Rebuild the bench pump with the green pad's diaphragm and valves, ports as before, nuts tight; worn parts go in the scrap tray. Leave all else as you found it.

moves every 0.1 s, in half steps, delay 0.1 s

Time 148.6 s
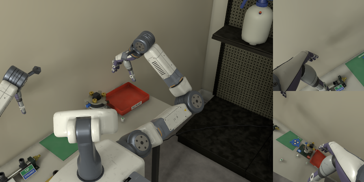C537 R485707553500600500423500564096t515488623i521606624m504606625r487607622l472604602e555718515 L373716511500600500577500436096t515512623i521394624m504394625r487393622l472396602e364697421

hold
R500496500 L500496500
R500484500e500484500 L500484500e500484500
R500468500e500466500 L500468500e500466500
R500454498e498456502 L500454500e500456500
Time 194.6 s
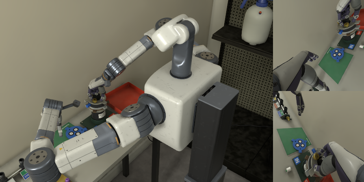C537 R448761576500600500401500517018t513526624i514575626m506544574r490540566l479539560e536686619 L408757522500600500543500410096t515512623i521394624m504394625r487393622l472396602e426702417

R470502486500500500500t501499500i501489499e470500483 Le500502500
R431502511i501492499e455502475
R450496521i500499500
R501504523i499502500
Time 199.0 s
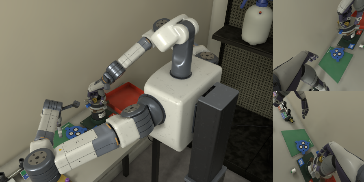C537 R447761571500600500401500517016t514525624i515569625m506544574r490540566l479539560e532686617 L408757521500600500543500410096t515512623i521394624m504394625r487393622l472396602e426702417

R498500523i500501500
R516500534
R515500542t495501500
R533502533t491504499
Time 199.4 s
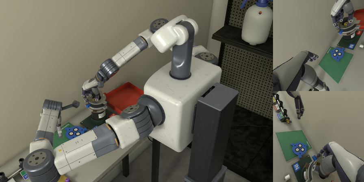C537 R441760574500600500401500517018t522522625i516567625m506544574r490540566l479539560e531685616 L408757521500600500543500410096t515512623i521394624m504394625r487393622l472396602e426702417

R549502508t491508499i499501500
R533502480t498504499
R504498465t501500500
R505500456t503499500i501497500e478496490
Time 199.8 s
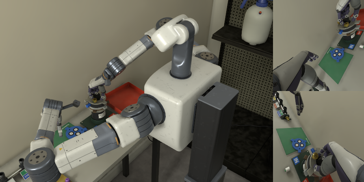C537 R449760578499600500402499517016t512526624i514571625m506544574r490540566l479539560e537686620 L408757522500600500543500410096t515512623i521394624m504394625r487393622l472396602e426702417

R508502459i502492500e482498491
R470502483i501490499e467500483
R431502509i500492499
R452498520i500499499
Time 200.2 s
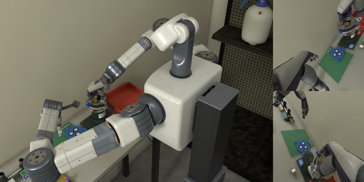C537 R446760571500600500401500517016t515525624i516568626m506544574r490540566l479539560e532686617 L408757521500600500543500410096t515512623i521394624m504394625r487393622l472396602e426701417

R501502523i500501500
R520498527t498501500
R522500529t495501500
R516500515t493503500i499501500
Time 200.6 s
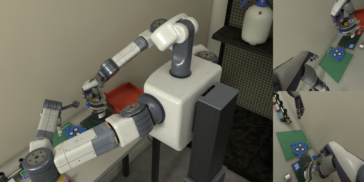C537 R442760574500600500401500517018t520523625i516567625m506544574r490540566l479539560e531686617 L408757521500600500543500410096t515512623i521394624m504394625r487393622l472396602e426701417

R513502497t495505499
Rt499503500
R503500495t502500500
R503498497
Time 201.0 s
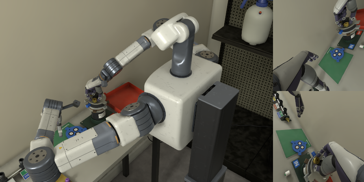C537 R445760576500600500401500517015t513526624i515568625m506544574r490540566l479539560e534686618 L408757522500600500543500410096t515512623i521394624m504394625r487393622l472396602e426701417

hold
Rt500505500i500495500
Rt500505500
Rt500505500i500495500
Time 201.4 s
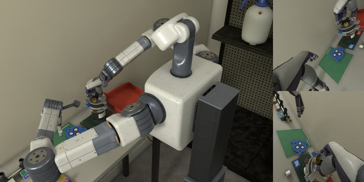C537 R445760576500600500401500517014t515526624i515567625m506544574r490540566l479539560e534686618 L408757522500600500543500410096t515512623i521394624m504394625r487393622l472396602e426701417

Rt500501500i500499500
Rt501507498i501493498m500500499r500500499l500500499
Rt502513496i502487496m501500497r500500497l500500497
R500500500500498500500t502517494i503483494l501500497
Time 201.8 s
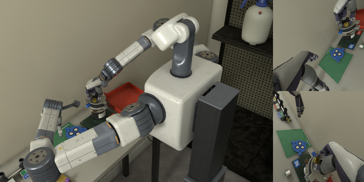C537 R445760575500600500401500517010t515529625i515565626m506544574r490540566l479539560e534686618 L408757522500600500543500410096t515512623i521394624m504394625r487393622l472396602e426701417

R500500500500484500500t502516495m500500497r500500497
R500498500500470500500t502516495m500500497r500500497l501501497
R500496500500464500500i502484495m500500497
R500496500500462500500m500500497r500500497l500500498
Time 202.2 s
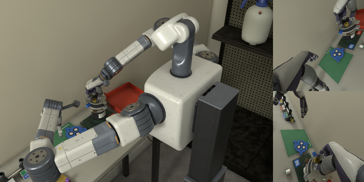C537 R445760575500600500400500506008t514530624i516563625m506544570r490540562l479539556e535685619 L408757522500600500543500410096t515512623i521394624m504394625r487393622l472396602e426701417

R500498500500462500500m500500497r500500497l500500498
R500498500500466500500e503482500
R500498500500480500500m500500497r500501498l500501498
R500498500500492500500
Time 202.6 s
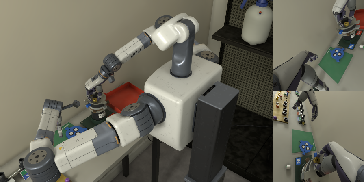C537 R445760575500600500402500479008t515530624i516563625m507544566r490540559l479540553e536682619 L408757522500600500543500410096t515512623i521394624m504394625r487393622l472396602e426701417

R500500500
Rm500501498r499501499l500501499
R500496500
R500484500
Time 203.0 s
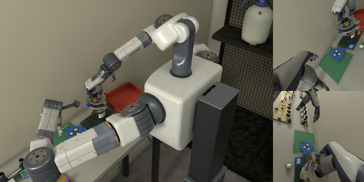C537 R445759575500600500403500475008t515530624i516563625m507544564r490541557l479541552e536682619 L408757522500600500543500410096t515512623i521394624m504394625r487393622l472396602e426701417

R500470497r500501499
R499470480
R498482460500502500500
R497512437
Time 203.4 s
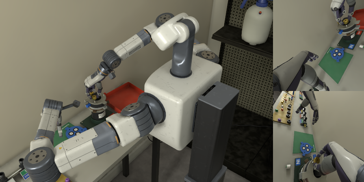C537 R445755574500600500403500475009t515530624i516563625m507545563r490542556l478541551e536679619 L408757522500600500543500410096t515512623i521394624m504394625r487393622l472396602e426701417

R495540423500502500500e456526479
R496558415500504500500e450540475
R496560415e446550470
R496560415500502500500e450558466
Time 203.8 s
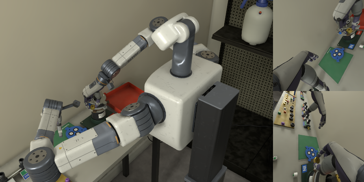C537 R444761558500600500403500477009t515530624i516563625m507545563r490542556l478541551e528684614 L408757522500600500543500410096t515512623i521394624m504394625r487393622l472396602e426701417

R496560415500504500500e452562462
R496560415e451560455
R494560413498502501500e456564451
R494562416498502501500e459566446
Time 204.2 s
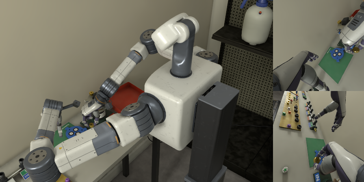C537 R443774540500600500402500480009t515530624i516563625m507545563r490542556l478541551e517697606 L408757522500600500543500410096t515512623i521394624m504394625r487393622l472396602e426701417

R495560420500504500500e462560443
R497560429
R498558442501502502500
R499552462
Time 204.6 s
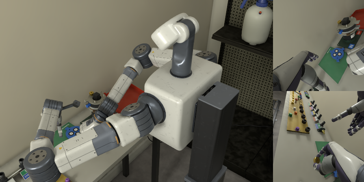C537 R442788523500600500402500481009t515530624i516563625m507545563r490542556l478541551e508710594 L408757522500600500543500410096t515512623i521394624m504394625r487393622l472396602e426701417

R499548477t503516495r500501499
R499540493e511546485
R500530497e515542493
R501516502
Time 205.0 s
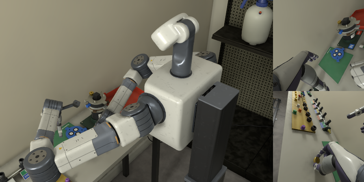C537 R442798517500600500402500482009t515530624i516563625m507545563r490543556l478541551e508720587 L408757522500600500543500410096t515512623i521394624m504394625r487393622l472396602e426701417

hold
R500500500
hold
Rt502512497i502488497
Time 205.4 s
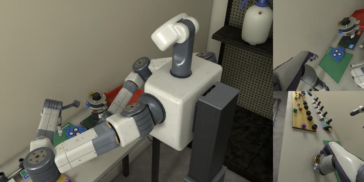C537 R442800517499600500402500482009t516530624i516563625m507545563r490543556l478541551e509723587 L408757522500600500543500410096t515512623i521394624m504394625r487393622l472396602e426701417

Rt500504499i500496499
R500498500t500499500i500501500
R500496500t500497500i500503500
R498494501t500497500
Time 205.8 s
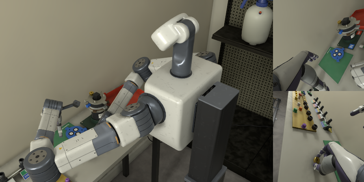C537 R442800517499600500402500482011t516529624i515565625m507545563r490543556l478541551e509723587 L408757522500600500543500410096t515512623i521394624m504394625r487393622l472396602e426701417

R498484501
R500472500i500501500m500499503r500499502l500499502
R501460504t500499500m500499507r500497503l501497503
R500452513500498500500i500501500m500498507r500498506l500498505
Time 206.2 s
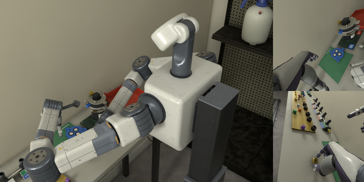C537 R442797517499600500402499482014t515527624i516567625m507545563r490543556l478541551e509721588 L408757522500600500543500410096t515512623i521394624m504394625r487393622l472396602e426701417

R499446530503494500500m500500506r500499504
R498442547503490500500t500499500m500500505l500500502e508440540
R497440565504486499500r500500502l501500502
R498440578506484500500r500500502
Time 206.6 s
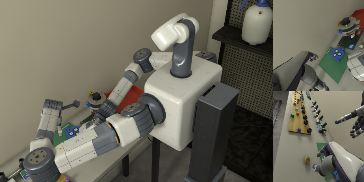C537 R442785523499600502402499478015t515526624i516568625m507543572r490540562l478539556e510712595 L408757522500600500543500410096t515512623i521394624m504394625r487393622l472396602e426701417

R499440582504484502500m499500501r500500502
R499440585504484502500r500500502l500500502
R497440586507482502500r500500502e539424543
R497442586507482502500i499500500r500500502e538422536 Le498494501
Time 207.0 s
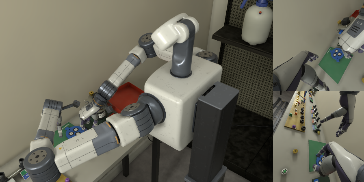C537 R441772541497600505406499466015t515525624i516568626m506543574r490540564l479539558e517697606 L408757522500600500543500410096t515512623i521394624m504394625r487393622l472396602e426701417

R497446589506484500500
R497450592506484500500
R496450595505482503500
R499454595505482503500
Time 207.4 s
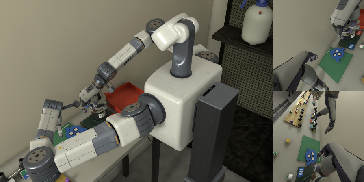C537 R440760560495599509411500455015t515525624i515568626m506543574r490540566l478539559e526682613 L408757522500600500543500410096t515512623i521394624m504394625r487393622l472396602e425701417

R499456595505482503500
R498460593505482503500
R497478584504484502500
R499498569504486502500
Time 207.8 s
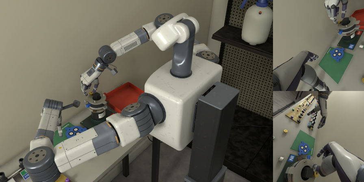C537 R440750581491599512418499443015t515525624i515568626m506543574r490540566l478539559e536680619 L408757522500600500543500410096t515512623i521394624m504394625r487393622l472396602e425701417

R499514543
R499524517
R500518503
hold
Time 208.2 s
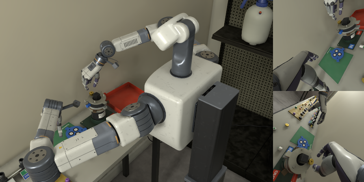C537 R440752591489599513421499438015t515525624i515568626m506543574r490540566l478539559e539685620 L408757522500600500543500410096t515512623i521394624m504394625r487393622l472396602e425701417

hold
hold
hold
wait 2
R500518500500498500500e496502498
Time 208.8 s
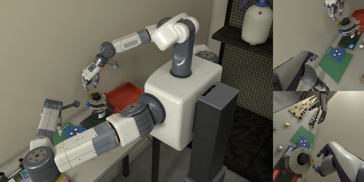C537 R440753591489599513421500438015t515525624i515568626m506543574r490540566l478539559e539686620 L408757522500600500543500410096t515512623i521394624m504394625r487393622l472396602e425701417

R498536501 Le502506499
R498540501
R501536502
R506518508
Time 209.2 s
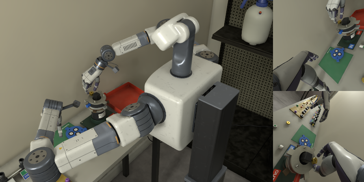C537 R440759591489599513422500438015t515525624i515568626m506543574r490540566l478539559e538688620 L408757522500600500543500410096t515512623i521394624m504394625r487393622l472396602e426701417

R516506510
R528500502
R528500490
R496500477502500499500i501493499
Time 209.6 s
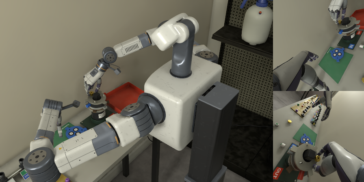C537 R442761592489598513422499438018t515525624i514574626m506543574r490540566l478539559e541689621 L408757522500600500543500410096t515512623i521394624m504394625r487393622l472396602e426701417

R461500475i501492498e456492482
R452500493i501496499
R462500514i500499500
R465500514t497505500i499501501
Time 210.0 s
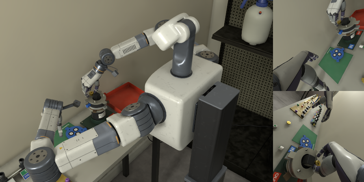C537 R438761588490598514422500438020t518520625i516567625m506543574r490540566l478539559e535689619 L408757522500600500543500410096t515512623i521394624m504394625r487393622l472396602e426701417

R470500507t497509499
R512500524t500510499
R556498542t501508499
R555498522t501503500e552492524
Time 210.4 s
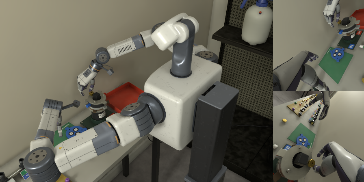C537 R434761592489598514422500438016t514525624i515569626m506543574r490540566l478539559e534691618 L408757522500600500543500410096t515512623i521394624m504394625r487393622l472396602e426701417

R528500484t500498500e516486507
R521502469t500497500i501497499e508484504
R524502467i502492498
R498500470t501499500i502489498
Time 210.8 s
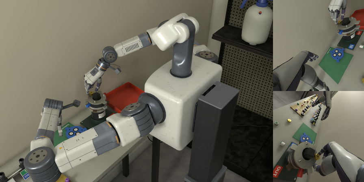C537 R442761593489598514422500438018t514526624i514576626m506543574r490540566l478539559e541689621 L408757522500600500543500410096t515512623i521394624m504394625r487393622l472396602e426701417

R464498476i501491498
R455500496i500497500
R460502515i499501501
R460500515t497504500i499502501
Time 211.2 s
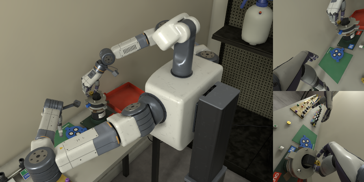C537 R438761588489598514422500438018t517522625i516566624m506543574r490540566l478539559e536689619 L409757522500600500543500410096t515512623i521394624m504394625r487393622l472396602e426701417

R468500506t497508499
R514500522t500508499e515498508
R558500540t501506499e561492529
R555498522t501502500e552490524
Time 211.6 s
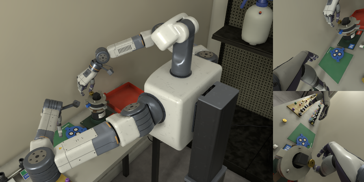C537 R434761592490598514422500438015t514525624i515568626m506543574r490540566l478539559e534691618 L408757522500600500543500410096t515512623i521394624m504394625r487393622l472396602e426701417

R528500487t501499500
R520502468
R524500467i502492499
R498500470t500499500i502489498
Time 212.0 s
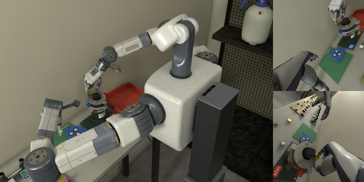C537 R442761593489598514422500438018t515526624i513576626m506543574r490540566l478539559e541689621 L408757522500600500543500410096t515512623i521394624m504394625r487393622l472396602e426702417

R464500476i501490498
R454502495i500496499
R465502517i499501500
R477498517i500503501
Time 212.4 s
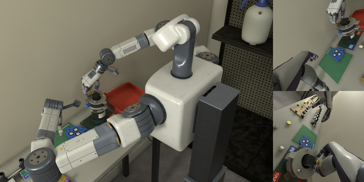C537 R438761588490598514422500438018t517522625i516565624m506543574r490540566l478539559e536690619 L409757522500600500543500410096t515512623i521394624m504394625r487393622l472396602e426702417

R493500504t498507500
R513498500t500507499e512490505
R527498501t501508499e519488510
R521500500i499500500
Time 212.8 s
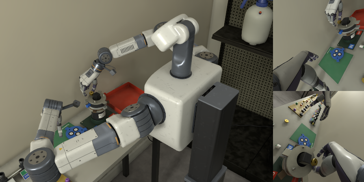C537 R437761591489598514422500438018t513523625i516568625m506543574r490540566l478539559e536690619 L408757522500600500543500410096t515512623i521394624m504394625r487393622l472396602e426702417

Rt502505500
Rt501499500
Rt501497500
R501500502t500497500
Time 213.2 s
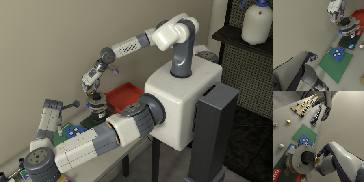C537 R439761591489598514422500438013t515528624i515569625m506543574r490540566l478539559e538689620 L408757522500600500543500410096t515512623i521394624m504394625r487393622l472396602e426702417

R508500506
R518500511
R527500504
R528500490
